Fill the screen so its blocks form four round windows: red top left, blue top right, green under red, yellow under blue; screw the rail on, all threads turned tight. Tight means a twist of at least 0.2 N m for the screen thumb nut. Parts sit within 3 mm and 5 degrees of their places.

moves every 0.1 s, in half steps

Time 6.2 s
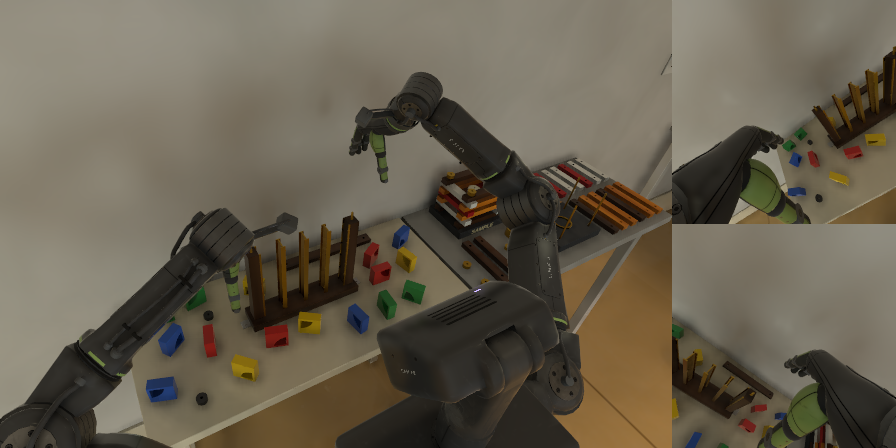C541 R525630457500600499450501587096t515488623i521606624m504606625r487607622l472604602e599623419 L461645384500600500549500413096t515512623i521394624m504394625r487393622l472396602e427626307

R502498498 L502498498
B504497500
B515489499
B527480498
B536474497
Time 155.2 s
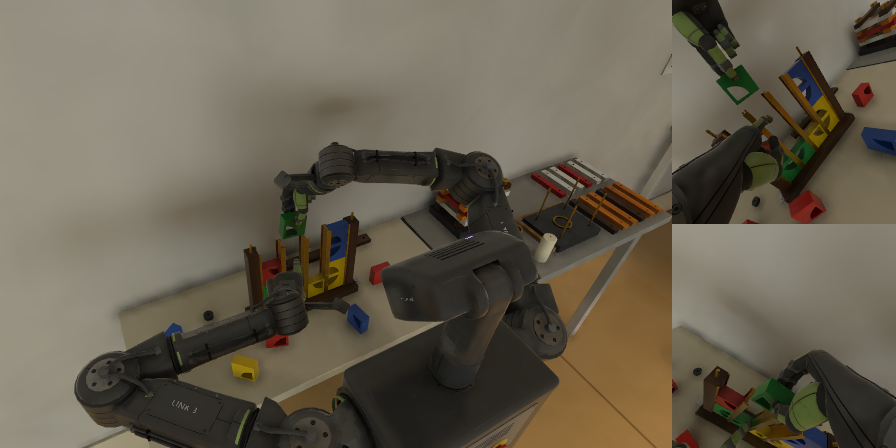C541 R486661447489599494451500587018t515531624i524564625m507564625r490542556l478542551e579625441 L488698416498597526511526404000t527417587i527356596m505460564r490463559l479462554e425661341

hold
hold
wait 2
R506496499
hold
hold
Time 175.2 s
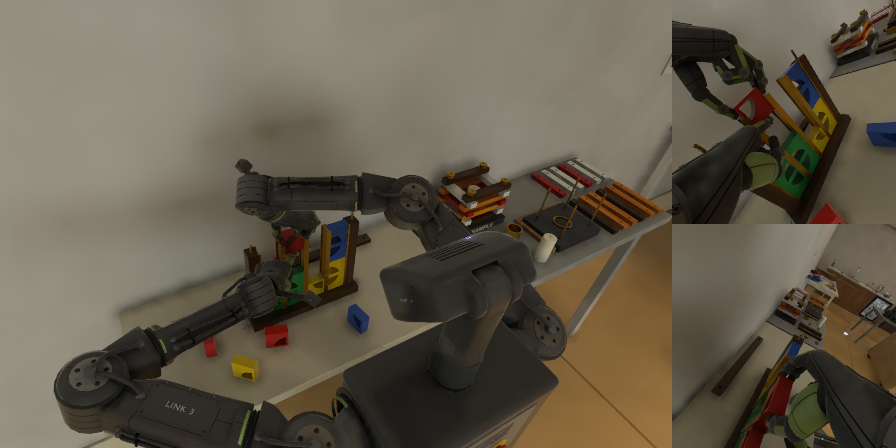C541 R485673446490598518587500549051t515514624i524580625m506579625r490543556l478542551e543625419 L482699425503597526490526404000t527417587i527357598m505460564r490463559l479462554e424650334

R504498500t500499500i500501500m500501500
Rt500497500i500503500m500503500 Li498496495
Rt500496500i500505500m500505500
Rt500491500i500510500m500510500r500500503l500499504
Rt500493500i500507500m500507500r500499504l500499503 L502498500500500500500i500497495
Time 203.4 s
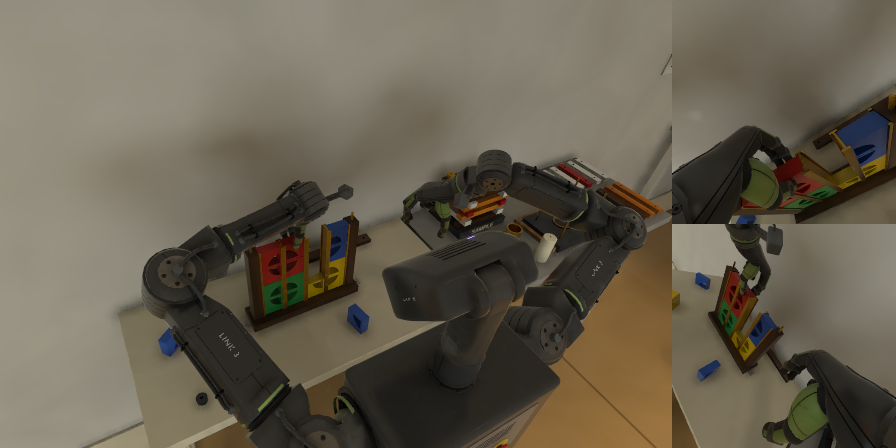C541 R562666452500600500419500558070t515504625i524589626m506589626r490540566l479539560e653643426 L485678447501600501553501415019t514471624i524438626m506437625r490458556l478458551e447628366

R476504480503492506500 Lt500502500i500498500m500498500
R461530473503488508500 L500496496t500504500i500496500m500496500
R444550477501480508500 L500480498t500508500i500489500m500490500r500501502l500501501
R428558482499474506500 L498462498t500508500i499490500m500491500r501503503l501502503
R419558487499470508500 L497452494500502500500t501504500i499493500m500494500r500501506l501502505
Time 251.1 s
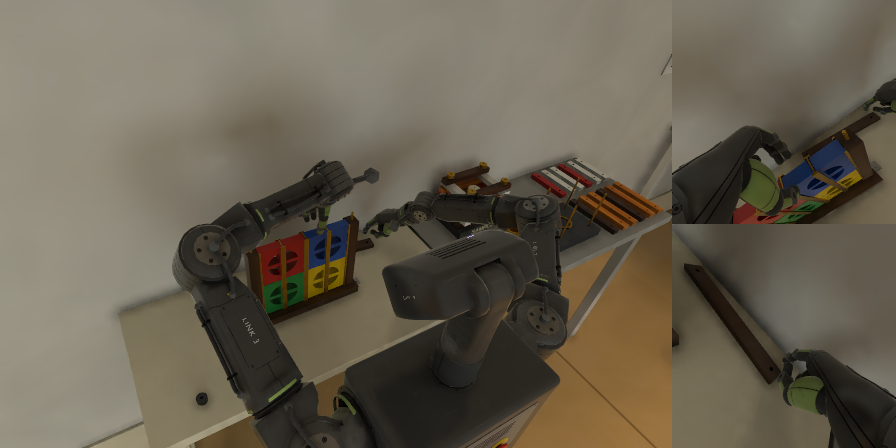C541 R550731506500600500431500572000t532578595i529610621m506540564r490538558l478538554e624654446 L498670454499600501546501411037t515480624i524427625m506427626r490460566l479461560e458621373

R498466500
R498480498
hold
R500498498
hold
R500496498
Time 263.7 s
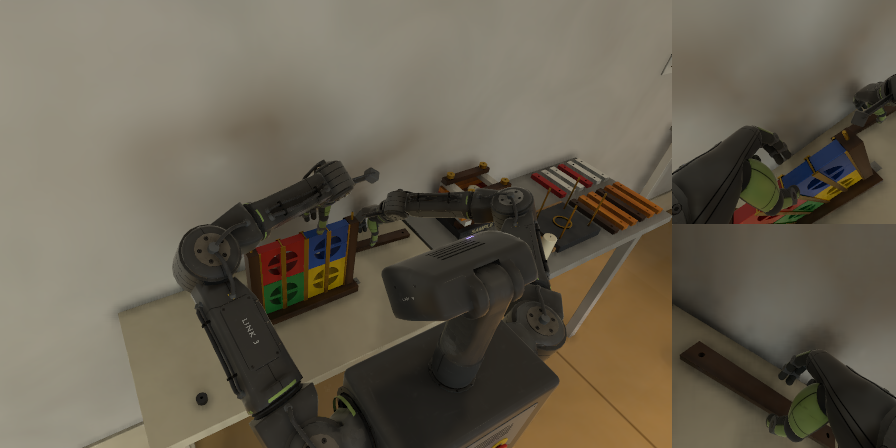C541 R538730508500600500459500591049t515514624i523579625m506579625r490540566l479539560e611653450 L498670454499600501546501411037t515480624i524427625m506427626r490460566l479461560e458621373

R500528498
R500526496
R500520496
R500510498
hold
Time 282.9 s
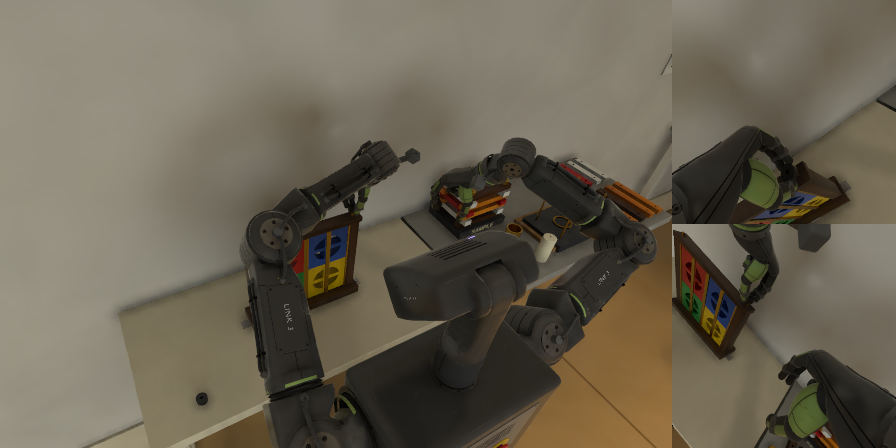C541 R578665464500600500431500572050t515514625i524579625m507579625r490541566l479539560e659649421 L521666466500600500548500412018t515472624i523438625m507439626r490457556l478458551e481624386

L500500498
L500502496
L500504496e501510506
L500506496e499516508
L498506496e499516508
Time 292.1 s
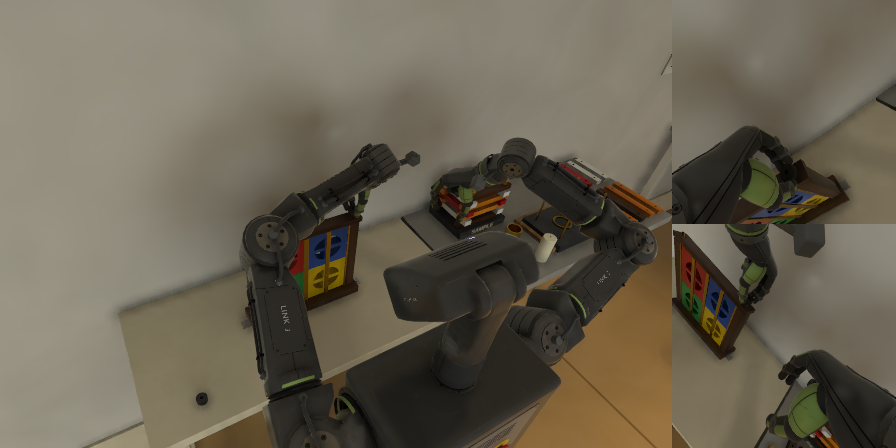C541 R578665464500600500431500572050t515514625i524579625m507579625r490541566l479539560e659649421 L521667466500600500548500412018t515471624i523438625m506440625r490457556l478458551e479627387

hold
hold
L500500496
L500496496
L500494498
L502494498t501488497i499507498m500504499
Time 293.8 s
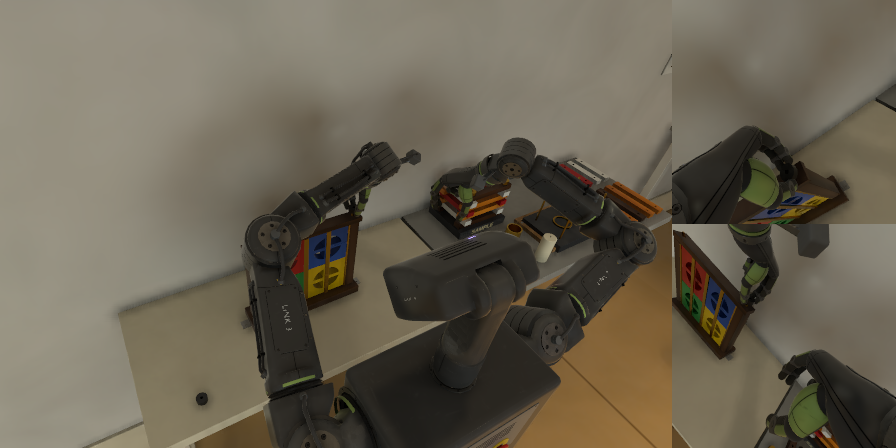C541 R578665464500600500431500572050t515514625i524579625m507579625r490541566l479539560e659649421 L522667466500600500548500412018t515471624i523438625m506439625r490457556l478458551e480628388

hold
L498498496
hold
L498498496
hold
L500502496
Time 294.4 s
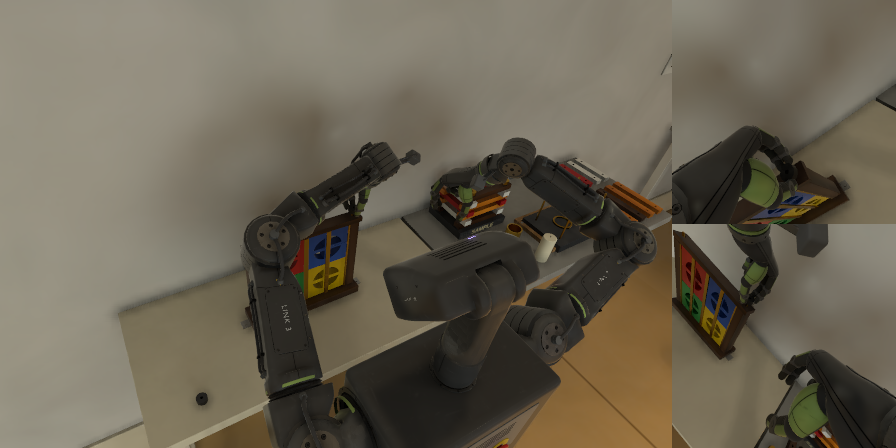C541 R578665464500600500431500572050t515514625i524579625m507579625r490541566l479539560e659649421 L521667466500600500548500412018t515471624i523438625m506439625r490457556l478458551e480628388

L500504496
L500504496
L500506496t501488497m500504499
Lt501487496i499507498m500505498
L500508496t501486496i499508498
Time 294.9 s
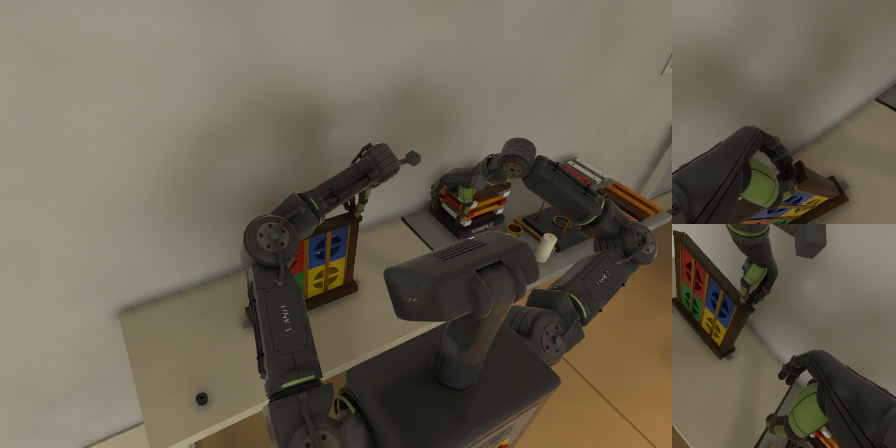C541 R578665464500600500431500572050t515514625i524579625m507579625r490541566l479539560e659649421 L521667466500600500548500412017t515471624i524438625m506439625r490457556l478458551e480628388

Lm500506498
hold
hold
L500504498
L500502498
hold
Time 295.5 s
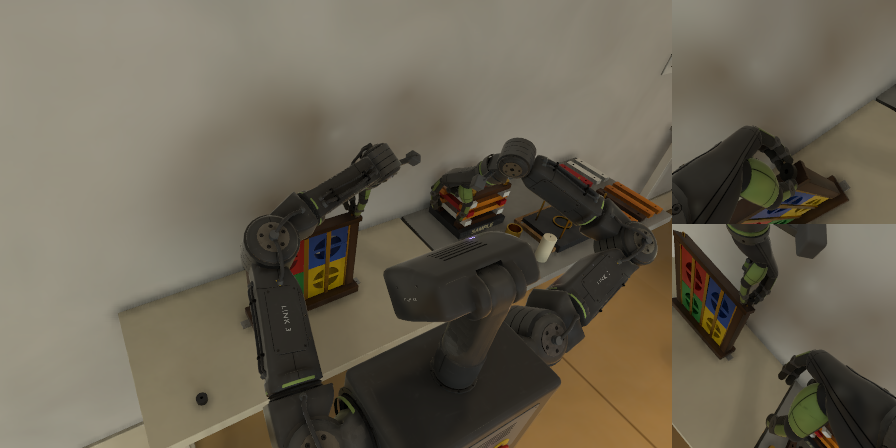C541 R578665464500600500431500572050t515514625i524579625m507579625r490541566l479539560e659649421 L521667466500600500548500412017t515471624i524438625m506439625r490457556l478458551e480628388

L502502498
hold
L502502496
hold
L500502496
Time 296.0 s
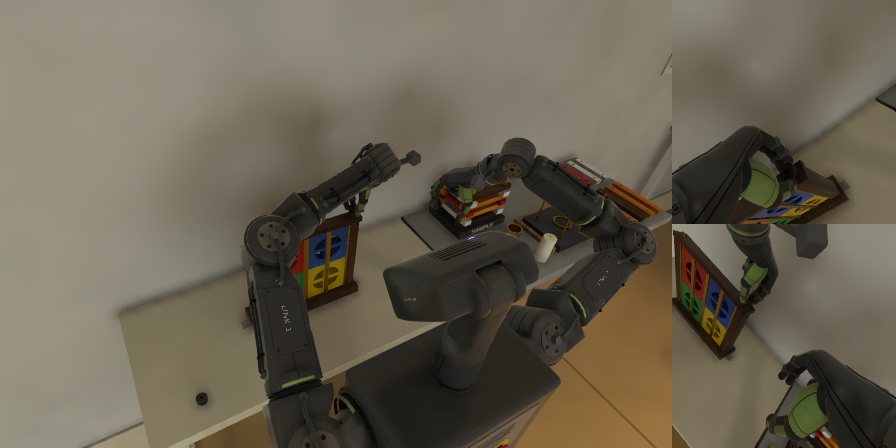C541 R578665464500600500431500572050t515514625i524579625m507579625r490541566l479539560e659649421 L522667466500600500548500412017t515471624i524438625m506439625r490457556l478458551e480628388

hold
L498502496
hold
L498502498
hold
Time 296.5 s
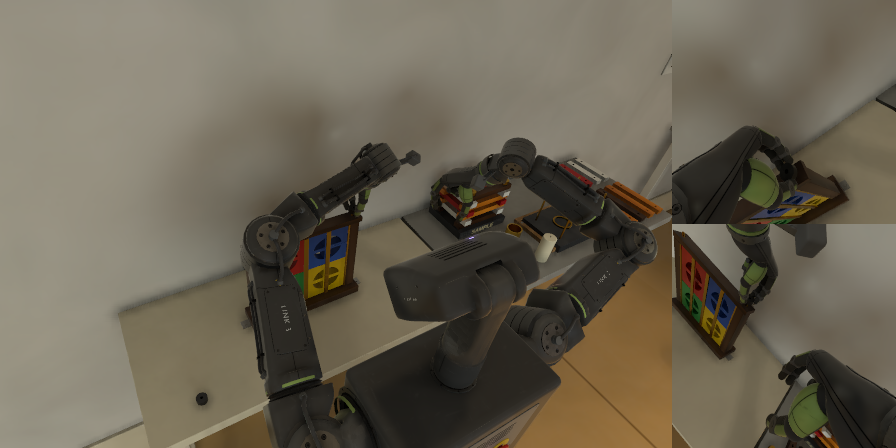C541 R578665464500600500431500572050t515514625i524579625m507579625r490541566l479539560e659649421 L521667466500600500548500412017t515471624i524438625m506439625r490457556l478458551e480628388

L500502500
hold
L502502498
hold
L502502496
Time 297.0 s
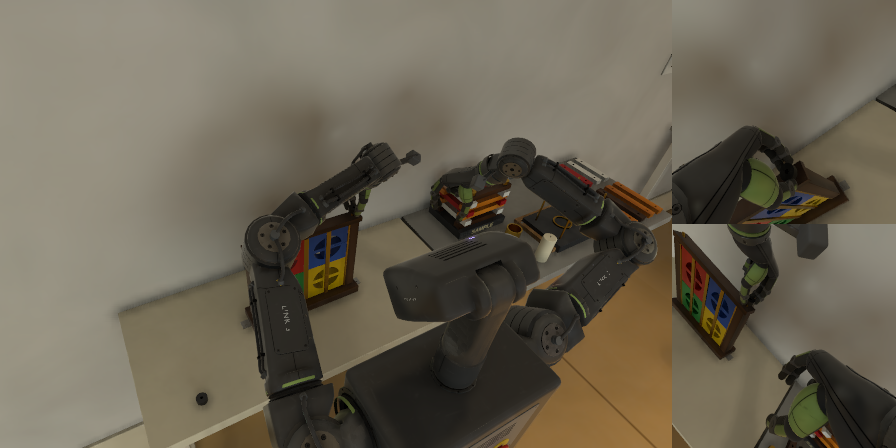C541 R578665464500600500431500572050t515514625i524579625m507579625r490541566l479539560e659649421 L522667466500600500548500412017t515471624i524438625m506440625r490457556l478458551e480628388

hold
L501502494
hold
L499502494
hold
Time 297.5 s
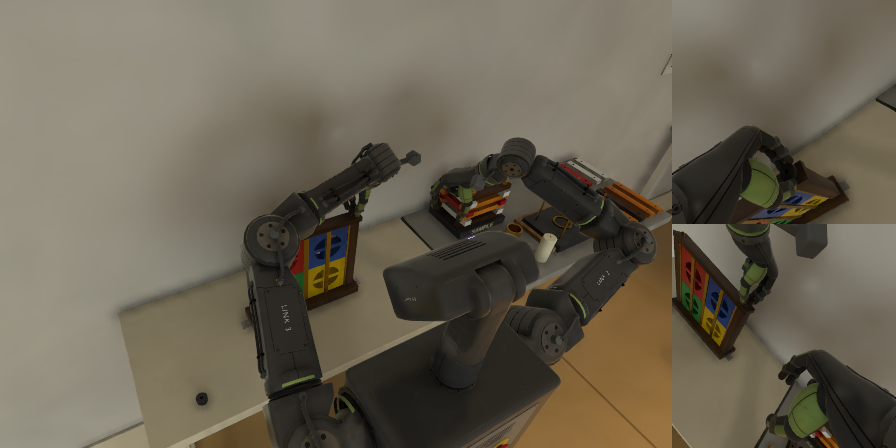C541 R578665464500600500431500572050t515514625i524579625m507579625r490541566l479539560e659649421 L522667466500600500548500412017t515471624i524438625m506439625r490457556l478458551e480628388

L497502494
L498502496e504496500
L498502498
L498502500
hold
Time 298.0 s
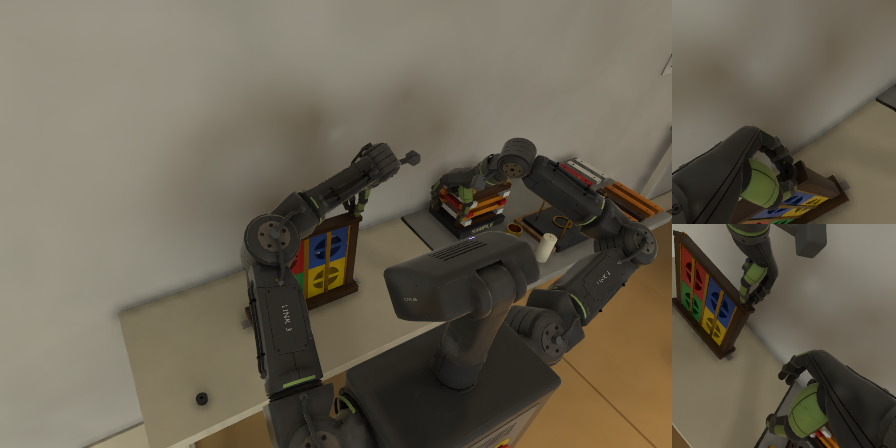C541 R578665464500600500431500572050t515514625i524579625m507579625r490541566l479539560e659649421 L521667466500600500548500412017t515471624i524438625m506439625r490457556l478458551e480627387

L500502500
L504500500t501490497i498506498m500504498
hold
L504498496
L503498494t502488497i499507498
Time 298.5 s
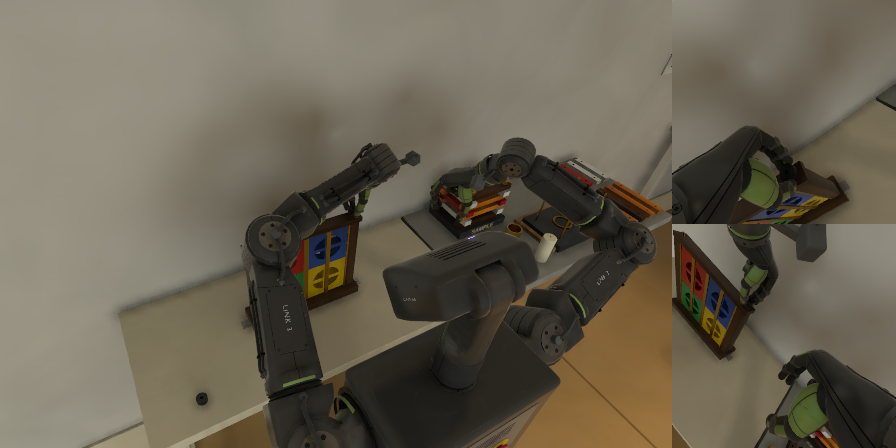C541 R578665464500600500431500572050t515514625i524579625m507579625r490541566l479539560e659649421 L522668466500600500548500412018t514471624i523438625m506439625r490457556l478458551e481627388

L503496492t503486496m500506498
Li499508497
L501498492i499509497m500507498
L499498494
Lt502488497
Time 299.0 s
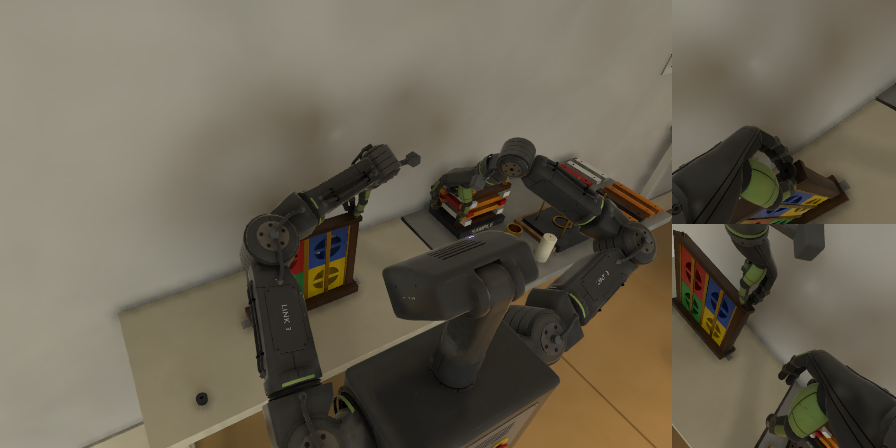C541 R578665464500600500431500572050t515514625i524579625m507579625r490541566l479539560e659649421 L521668466500600500548500412017t515470624i524437625m506438626r490457556l478458551e480627388

L502500498
hold
hold
L502500496
hold
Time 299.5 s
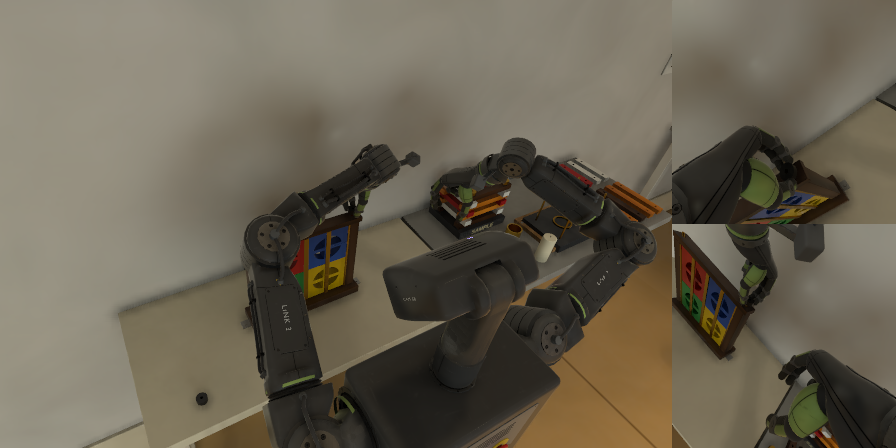C541 R578665464500600500431500572050t515514625i524579625m507579625r490541566l479539560e659649421 L521668466500600500548500412017t515470624i524438625m506439626r490457556l478458551e480627388

L502500496
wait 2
Lt502490498i498507498m500506498
Lt501497499i499502499m500502499
Lt500501500i500499500m500499500
Lt500503500i500497500m500497500
Lt500505500i500495500m500495500
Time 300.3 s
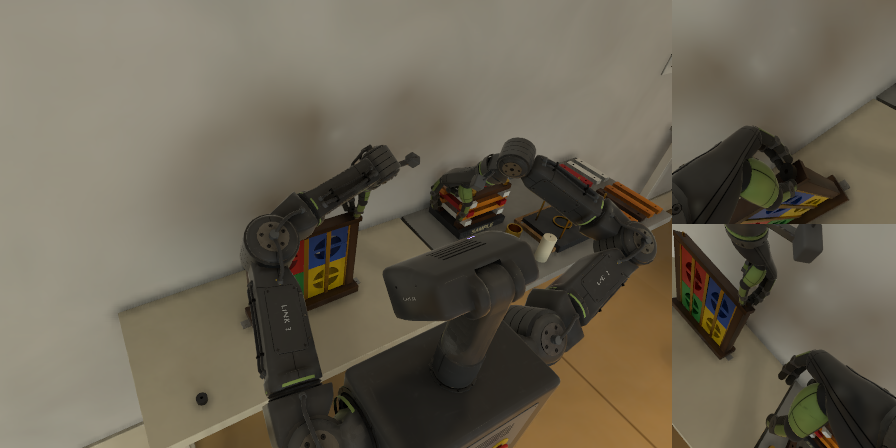C541 R578665464500600500431500572050t515514625i524579625m507579625r490541566l479539560e659649421 L521668466500600500548500412021t514472624i524436625m506437626r490457556l478458551e480628388

Lt500511500i500488500m500485499r500501504l500502504
L500498498t501508500m501485499l500501503
Li500494500m501490499r500502507l501502506
Lm500499500r500501503
Lm500503500l500500503
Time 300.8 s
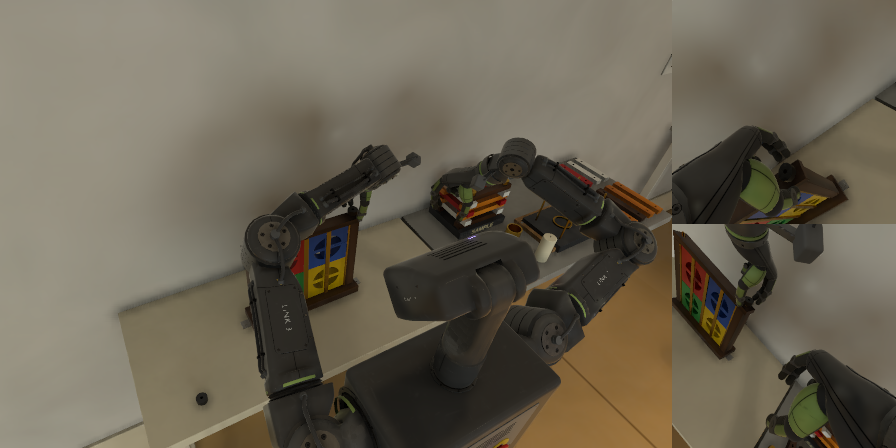C541 R578665464500600500431500572050t515514625i524579625m507579625r490541566l479539560e659649421 L522668466500600500548500412043t515481624i524425625m506422625r490459562l479460556e480628388

Lr500500502l500500502
hold
hold
Lr500500502l500500501
L500494496
L500480496r500500502
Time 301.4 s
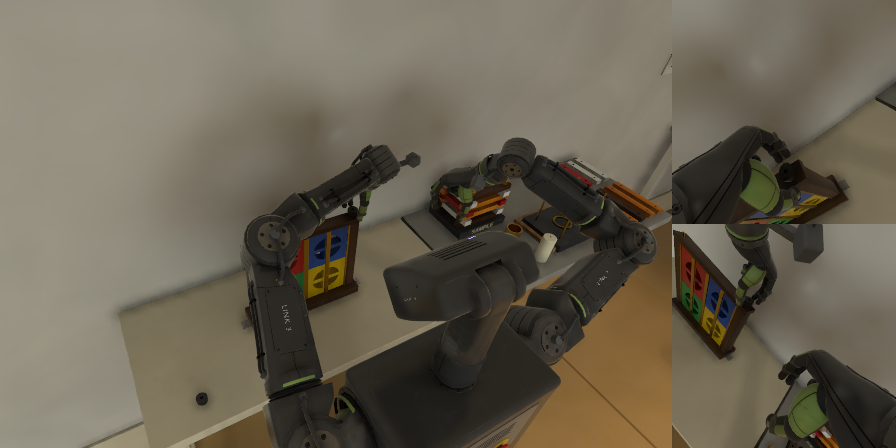C541 R578665464500600500431500572050t515514625i524579625m507579625r490541566l479539560e659649421 L522668466500600500548500412042t515481624i524425625m506425625r490459565l478460559e480628388

L498464496
L495454492
L490450483500502500500
L476464458500506500500
L460486433500508500500e430480462
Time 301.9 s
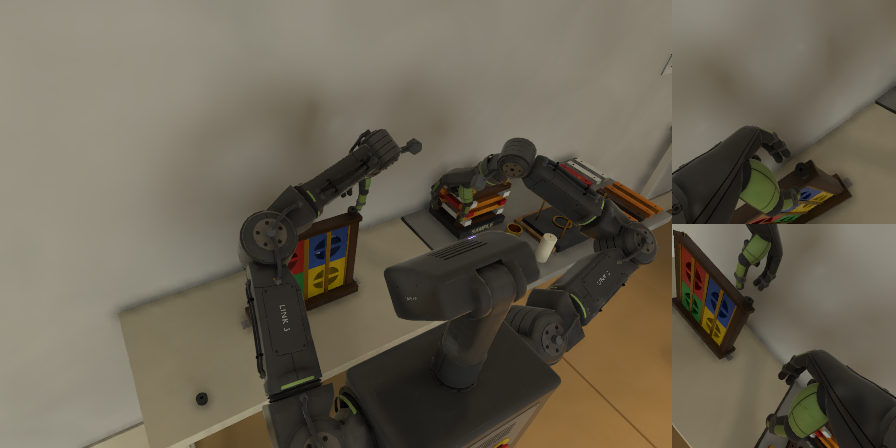C541 R579665464500600500431500572050t515514625i524579625m507579625r490541566l479539560e659649421 L519658462500600500546500411042t515481624i524425625m506425625r490459566l478460559e477623384

L446506418500510500500
L444520415500510500500
L444532417500510498500
L442536419498510498500
L441540421498508498500e422522437
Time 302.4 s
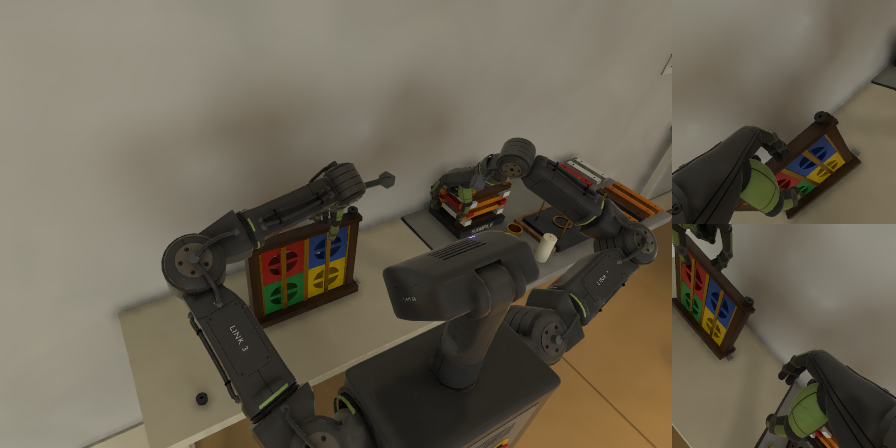C541 R578665464500600500431500572050t515514625i524579625m507579625r490541566l479539560e659649421 L504664440500600500538500407042t515481624i524425625m506425625r490459566l478460559e451625370

L437544425498508500500e428526432
L435544428498510500500e429534428
L433546430498512498500e433540422
L434546434498510498500
L432548436498510500500
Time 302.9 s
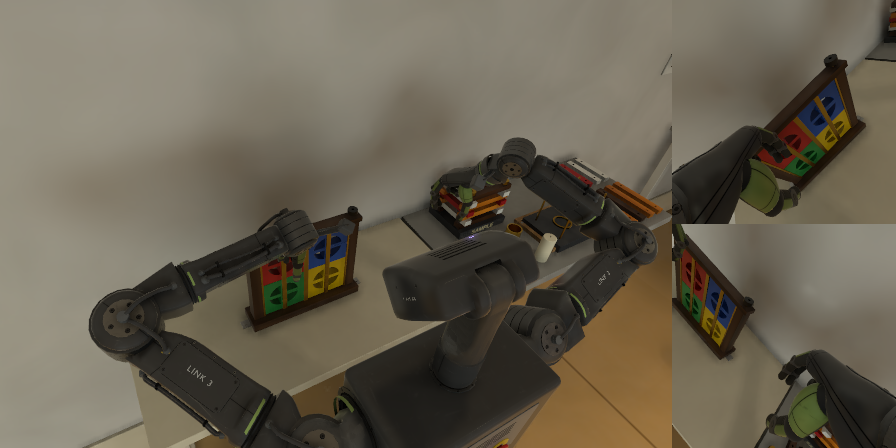C541 R578665464500600500431500572050t515514625i524579625m507579625r490541566l479539560e659649421 L486677421501600500529499404042t515481624i524425625m506425625r490459566l478460559e432635348

L432548436500510500500
L432548436500510500500
L430550436498510498500
L430552438500508500500
L434552438500508500500
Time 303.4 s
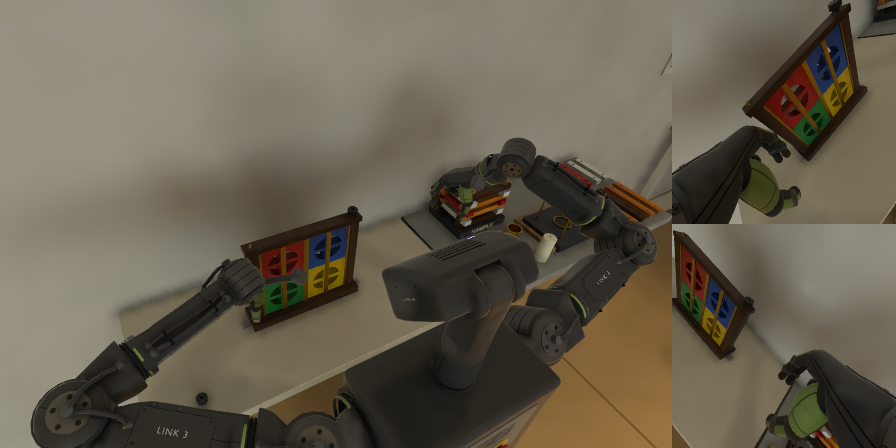C541 R578665464500600500431500572050t515514625i524579625m507579625r490541566l479539560e659649421 L466691404501600499520499402042t515481624i524425625m506425625r490459566l478460559e423650320

L436552435500508500500
L436552435500508500500
L438554435500506502500
L440558435500506502500
L444562439502506502500
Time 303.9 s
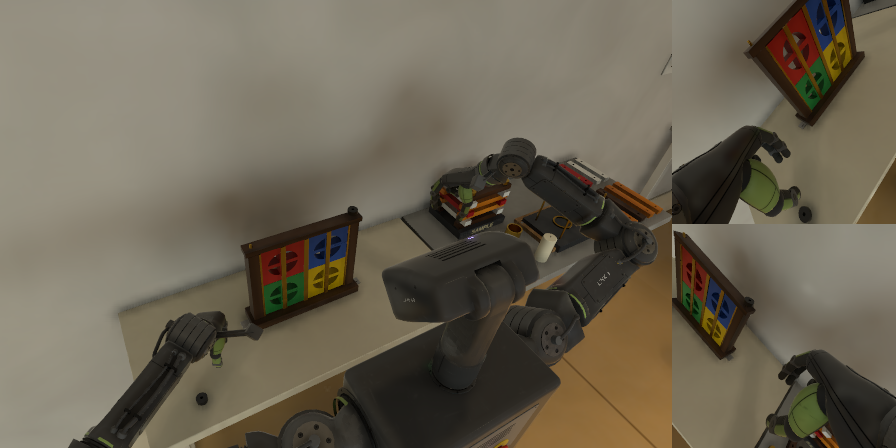C541 R578665464500600500431500572050t515514625i524579625m507579625r490541566l479539560e659649421 L449706387501600499513499401042t515481624i524425625m506425625r490459566l478460559e427659290

L451568446502506502500
L460572455500506502500
L475560472
L489542487500502500500
L496524496
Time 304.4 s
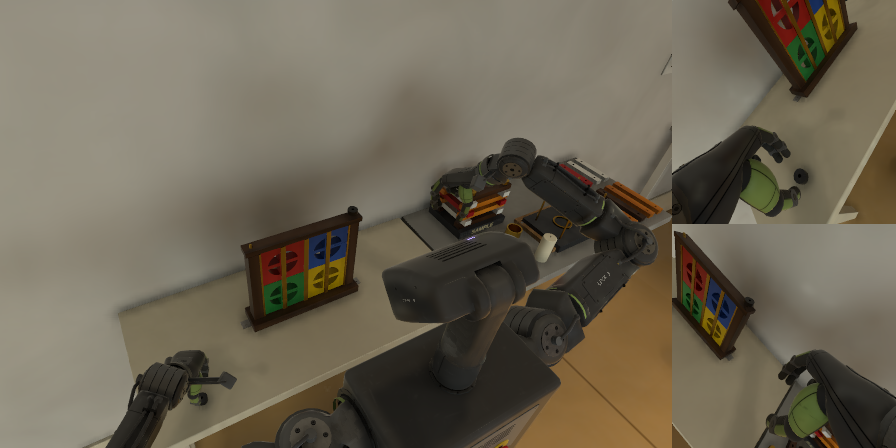C541 R578665464500600500431500572050t515514625i524579625m507579625r490541566l479539560e659649421 L440723377500600500509500400042t515481624i524425625m506425625r490459566l478460559e433661278

L498510498
hold
hold
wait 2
L500498502
L502500504
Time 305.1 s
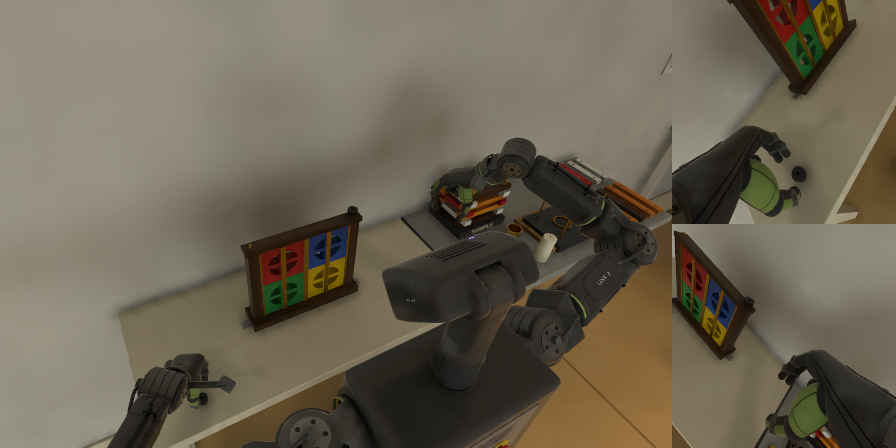C541 R578665464500600500431500572050t515514625i524579625m507579625r490541566l479539560e659649421 L440725377500600500509500400042t515481624i524425625m506425625r490459566l478460559e433661278

L502500504
hold
hold
L500514502
L498528504
